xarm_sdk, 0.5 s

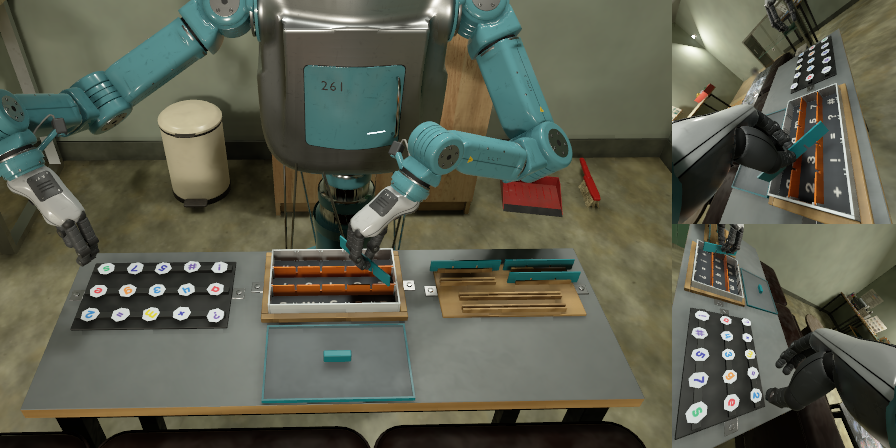R 520 -452 138, 0 0 -100, 71 71 0, 33, tips 15 23 125, 24 70 125, 7 70 125. L 480 9 71, 1 -5 -100, -58 81 -5, 0, tips 16 -43 123, 22 -55 124, 4 -55 126. Base. Camera 1209 -75 784, -75 3 -66, 3 100 1
right.set_servo_cartesian([520.3, -452.2, 138.0, -179.9, 0.1, 134.8])
right.set_gripper_position(288)
right.move_thumb(14.9, 22.8, 124.6)
right.move_index(23.6, 70.4, 125.1)
right.move_middle(6.5, 70.3, 125.2)
left.set_servo_cartesian([479.6, 8.5, 71.2, -177.3, -1.4, -144.5])
left.set_gripper_position(0)
left.move_thumb(16.0, -43.0, 123.2)
left.move_index(22.1, -55.3, 124.1)
left.move_middle(3.8, -54.9, 125.7)
base.move(0.0, 0.0, 0.0)

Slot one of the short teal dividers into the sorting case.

right.set_servo_cartesian([520.2, -452.4, 138.1, -179.9, 0.0, 134.8])
right.move_thumb(15.3, 22.6, 124.4)
right.move_index(23.5, 69.8, 125.2)
right.move_middle(6.5, 70.0, 125.4)
left.set_servo_cartesian([480.6, -77.0, 68.9, -176.0, -1.3, -166.3])
left.move_thumb(19.2, -57.5, 117.2)
left.move_index(21.0, -46.6, 120.6)
left.move_middle(4.2, -48.5, 122.7)
base.move(-0.1, 0.1, 0.0)
